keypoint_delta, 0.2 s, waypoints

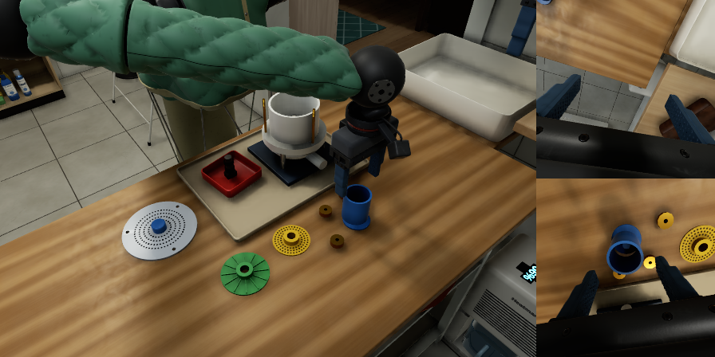R 140 503 522, 0 100 1, -81 1 -59, 74. L 408 284 613, 0 100 0, 75 0 67, 110. Camera 604, -3 69 73, 100 5 0

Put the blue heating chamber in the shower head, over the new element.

R502514497500499499500499499 L500499501
